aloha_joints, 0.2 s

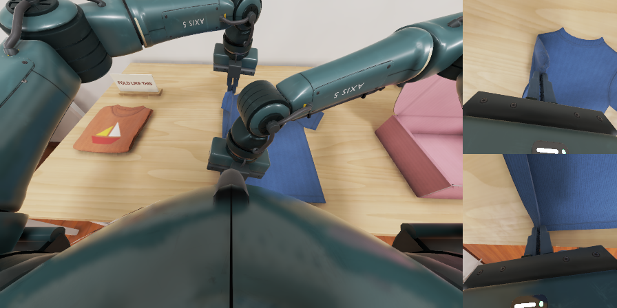R joints 104 23 -103 130 -82 59 106, 255 13 821, -12 27 -96, -5 -96 -27, 4. L joints 100 5 -94 67 -93 89 59, 559 -2 880, 22 9 -97, -4 -99 -10, 4. Torso joints 246. Base. Head 0 55. Camera 101 0 1163, 57 0 -82, 0 -100 0
[1.748, 0.083, -1.648, 1.172, -1.620, 1.561, 1.030, 0.04, 1.817, 0.397, -1.791, 2.267, -1.424, 1.035, 1.850, 0.04, 0.246, 0.000, 0.000, 0.000, -0.001, 0.959]

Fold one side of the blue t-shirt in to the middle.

[1.743, 0.025, -1.654, 1.122, -1.625, 1.565, 1.037, 0.06, 1.804, 0.444, -1.795, 2.293, -1.445, 1.010, 1.832, 0.00, 0.246, 0.000, 0.000, 0.000, 0.000, 0.959]
